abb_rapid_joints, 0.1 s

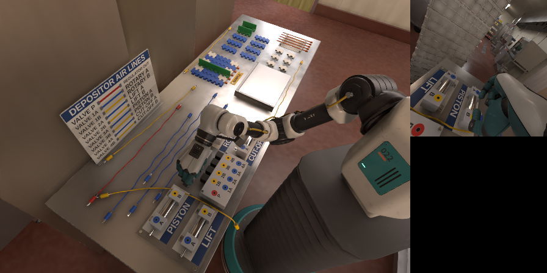R joints 9 22 123 52 -81 -22, 461 -188 991, 17 20 -96, 70 67 26, 12, tips 18 28 106, 18 66 108, 7 44 74, -10 40 66, -21 39 60. Torso joints 411. Base. Camera 548 118 1688, -20 -55 -81, -96 25 7
MoveAbsJ [9.0,22.1,122.7,52.2,-81.2,-21.7], vmax, fine, tool0;
g_MoveTo 12.0;
Set_thumb [17.6,27.8,106.1];
Set_index [17.7,65.6,108.0];
Set_middle [6.6,44.0,74.1];
Set_ring [-9.7,39.9,66.1];
Set_little [-21.5,38.8,59.9];
Set_torso [411.3];
Set_base [0.0,0.0,0.0];

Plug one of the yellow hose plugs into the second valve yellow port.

MoveAbsJ [8.9,21.9,123.1,51.9,-81.4,-21.6], vmax, fine, tool0;
Set_index [17.7,66.1,107.9];
Set_middle [6.6,44.0,74.2];
Set_ring [-9.7,39.8,66.1];
Set_little [-21.4,38.9,59.8];
Set_base [-5.1,4.2,0.0];
